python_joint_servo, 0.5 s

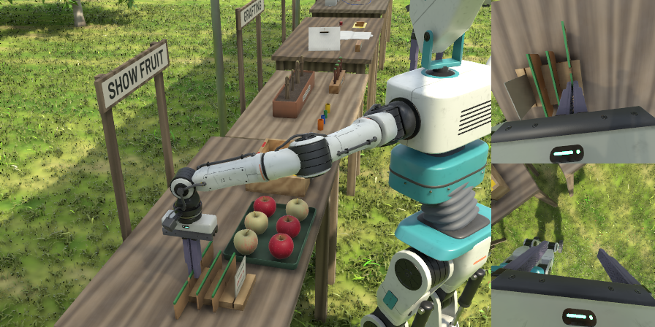R joints -10 132 27 103 -47 92 -152, 377 -341 326, 0 0 -100, 0 -100 0, 128. L joints 65 106 -87 63 105 -75 -96, 183 764 50, 0 0 -100, 78 62 0, 3. Torso joints 380. Base. Camera -846 1275 926, 74 -50 -45, -57 -82 -4
right.servo_j([-0.175, 2.298, 0.478, 1.793, -0.823, 1.606, -2.660])
right.gripper.move(0.128)
left.servo_j([1.137, 1.849, -1.515, 1.103, 1.841, -1.306, -1.675])
left.gripper.move(0.003)
torso.move(0.380)
base.move(0.000, 0.000, 0.000)

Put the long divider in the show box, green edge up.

left.servo_j([1.134, 1.869, -1.437, 1.114, 1.807, -1.375, -1.666])
left.gripper.move(0.000)
